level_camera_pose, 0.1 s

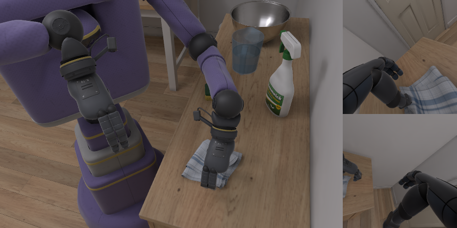R -159 398 378, 0 100 0, 44 0 -90, 83, tips 17 -11 104, 26 92 107, 7 92 107. L 51 642 410, 2 100 3, 32 -3 95, 49, tips 16 -8 105, 26 -72 107, 7 -72 107. Camera 1492, -7 70 71, 100 9 0
R460600344500600500544500410083t500500500i500500500m500500500 L513661352502600503532497595049t500500500i500500500m500500500

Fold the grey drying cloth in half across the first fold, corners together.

L514663349502600502519498598049i500500499m500500499
